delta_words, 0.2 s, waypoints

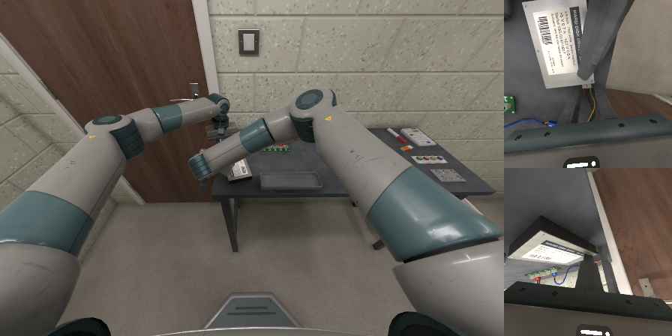R -116 525 558, 13 61 78, -88 -29 37, 0. L -129 554 612, 0 100 1, -95 0 -31, 32. Camera 569, 0 72 69, 100 0 0

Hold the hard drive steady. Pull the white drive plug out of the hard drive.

R right 1 down 18 near 2 tipnear 2 L right 3 down 1 near 7 tipnear 1 cw 1
